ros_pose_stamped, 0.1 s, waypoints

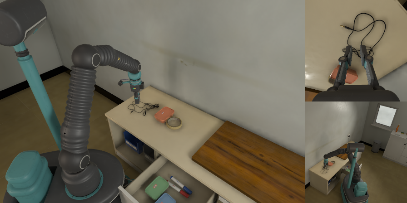R 312 470 478, 0 0 -100, 16 99 0, 19. Camera 399 -596 1282, 0 79 -61, 100 -4 -4
pose: {position: {x: 0.3121, y: 0.4704, z: 0.4776}, orientation: {x: 0.079, y: 0.997, z: 0.000, w: 0.002}}
gripper: {position: 0.0191}

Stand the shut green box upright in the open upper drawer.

pose: {position: {x: 0.2952, y: 0.4736, z: 0.4703}, orientation: {x: 0.157, y: 0.988, z: 0.000, w: 0.002}}
gripper: {position: 0.0144}
